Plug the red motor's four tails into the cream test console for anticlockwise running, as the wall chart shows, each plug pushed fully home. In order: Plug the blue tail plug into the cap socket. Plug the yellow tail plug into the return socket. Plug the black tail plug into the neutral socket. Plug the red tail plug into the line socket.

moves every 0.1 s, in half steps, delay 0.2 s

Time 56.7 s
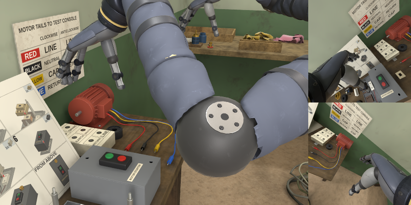C523 R537540500500600500407500537096t515488623i521606624m504606625r487607622l472604602e614518547 L469549401500600500593500463096t515512623i521394624m504394625r487393622l472396602e518540327

hold
B501500505
B504500518
R499500498 L499500498 B507500536
L496502495 B510500551
B512501561
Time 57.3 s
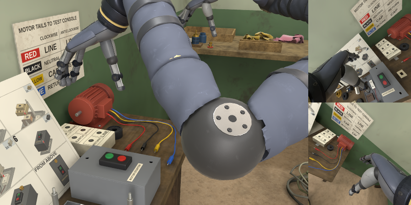C523 R534540498500600500406500534096t515488623i521606624m504606625r487607622l472604602e610518547 L469548396500600500594500466096t515512623i521394624m504394625r487393622l472396602e519540325

R496500495 L499502496 B513501567
B513501566
L503498500 B512501559
B510501548
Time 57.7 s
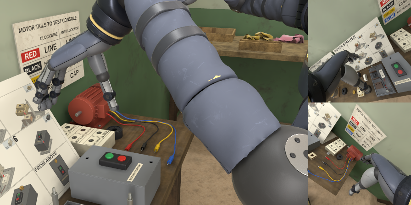C523 R513540479500600500401500516096t515488623i521606624m504606625r487607622l472604602e581518543 L468549368500600500599500484096t515512623i521394624m504394625r487393622l472396602e531540308

R503498503 B507500533
B503500515
R505500506 L502498506
R505500506
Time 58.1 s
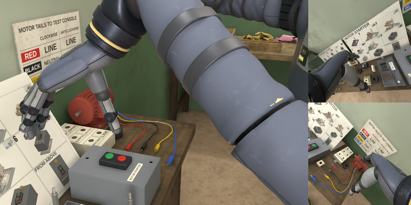C523 R501540465500600500400500504096t515488623i521606624m504606625r487607622l472604602e558518536 L471549349500600500600500497096t515512623i521394624m504394625r487393622l472396602e542540296

L500498503
hold
R497500497
hold
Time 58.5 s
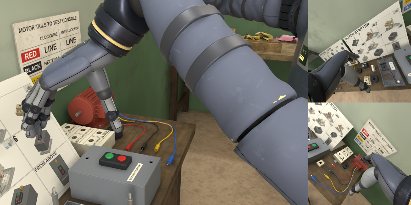C523 R502540466500600500400500504096t515488623i521606624m504606625r487607622l472604602e557518536 L471548350500600500600500497096t515512623i521394624m504394625r487393622l472396602e542540296

hold
hold
Ri499500500m500496500
Ri497500500m500476497r500484501l500495502
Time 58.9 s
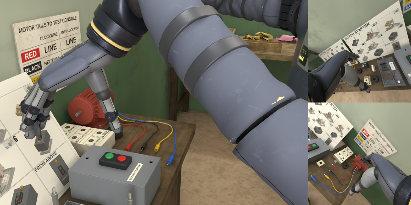C523 R501540466500600500400500504096t515488623i521606624m504606625r487607622l472604602e557518536 L471549350500600500600500496096t515512623i521394624m504394625r487393622l472396602e542540297

Ri496500500m501449480r500456492l502471507
Ri495500500m502444456r502437465l506442492
Rm502464456r503451448l507440464
Rm501486472r503476456l505465455
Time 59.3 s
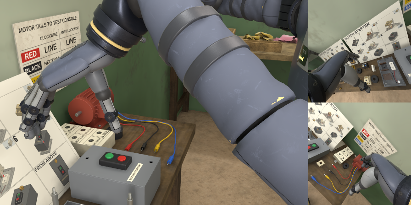C523 R501540466500600500400500504084t515488623i518605624m505568616r487577620l473587608e557518536 L471549350500600500600500496096t515512623i521394624m504394625r487393622l472396602e542540296

Rm501497491r501496478l501492466
Rm500499495l500501488
Rr500501496l501500495
Rl501500497
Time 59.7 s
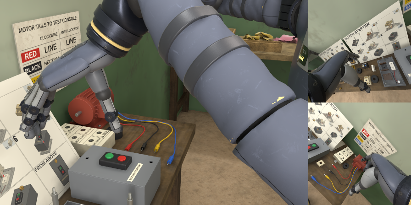C523 R501540466500600500400500504072t515488623i515605624m506543578r490540570l478539564e557518536 L471549350500600500600500496096t515512623i521394624m504394625r487393622l472396602e542540296

Rr500500498l500500498
Rr500500499l500500498
Rl500500499
Rt500502501i500494502
R504514492497502500500t500511501i500484500
R509532482493504501500t500512501i500484498
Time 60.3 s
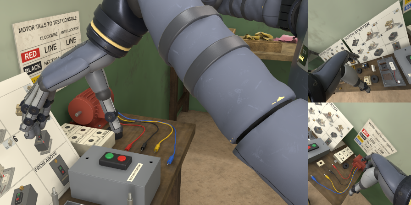C523 R501540466500600500400500504072t515488623i515605624m506544575r490540566l479539560e557518536 L471549350500600500600500497096t515512623i521394624m504394625r487393622l472396602e542540296

R514554470490504503500t500513501i500488495
R515568461487506503500i500489485
R518582453484508503500t500504499i501488485
R520592449481510503500t500501497i501491488
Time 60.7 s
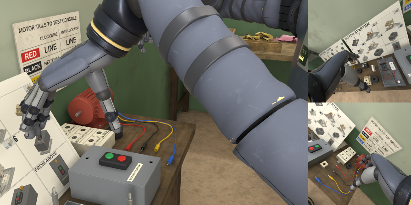C523 R503549461499600494400499506049t515501627i515587621m506544575r490540566l479539560e557521536 L471549350500600500600500496096t515512623i521394624m504394625r487393622l472396602e542540296

R523600447480510504500t500504494i501497496
R523602447480510504500t500510487i500499499e494560487
R523604447480510504500t500511484e495564481
R523604447477510504500t501510488e502574477
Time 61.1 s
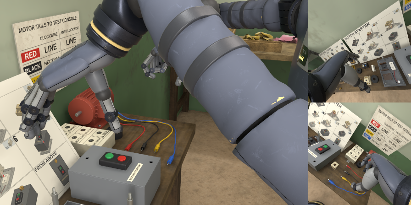C523 R508569450496598481401498514038t516506622i516576608m506544575r490540566l479539560e556532534 L471549350500600500600500497096t515512623i521394624m504394625r487393622l472396602e542540296

R523600449477510504500t500501503i501495499m500500499r500500499l500500499e508574478
R521596456480510504500t499495504i500499500r499500500l500499500e512572477
R516588463483510504500t499499500i500499500l500499500e513564478
R514578470484510503500t500507495i501496499m500500498r500500499l500500499
